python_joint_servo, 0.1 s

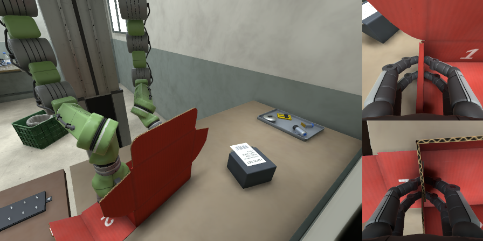R joints -10 11 22 64 140 119 50, 537 -117 26, 0 1 -100, -16 99 1, 0, tips 18 -5 146, 18 9 146, -18 6 146, -18 -8 146. L joints -25 -24 33 81 127 60 -58, 537 115 46, 75 17 -64, 18 -98 -4, 5, tips 19 8 145, 18 -13 145, -18 -12 145, -18 10 144. Torso joints 825. Base. Camera 887 -160 488, -69 53 -50, 61 80 1
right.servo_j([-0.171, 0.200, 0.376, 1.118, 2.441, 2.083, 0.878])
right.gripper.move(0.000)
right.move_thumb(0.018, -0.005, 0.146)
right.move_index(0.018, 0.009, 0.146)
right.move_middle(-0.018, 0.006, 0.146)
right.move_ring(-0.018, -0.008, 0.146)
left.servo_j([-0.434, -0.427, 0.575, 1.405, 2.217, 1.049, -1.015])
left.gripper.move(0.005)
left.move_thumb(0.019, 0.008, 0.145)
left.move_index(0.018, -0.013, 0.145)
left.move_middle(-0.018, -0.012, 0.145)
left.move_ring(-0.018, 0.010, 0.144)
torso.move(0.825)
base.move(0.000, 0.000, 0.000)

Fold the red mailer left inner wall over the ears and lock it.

right.servo_j([-0.172, 0.208, 0.367, 1.106, 2.446, 2.074, 0.885])
right.move_thumb(0.018, 0.002, 0.143)
right.move_index(0.018, -0.002, 0.141)
right.move_middle(-0.018, -0.005, 0.141)
right.move_ring(-0.018, 0.003, 0.141)
left.servo_j([-0.419, -0.418, 0.533, 1.385, 2.205, 0.962, -0.952])
left.gripper.move(0.000)
left.move_thumb(0.019, 0.001, 0.142)
left.move_index(0.018, -0.008, 0.143)
left.move_middle(-0.018, -0.007, 0.143)
left.move_ring(-0.018, 0.008, 0.143)
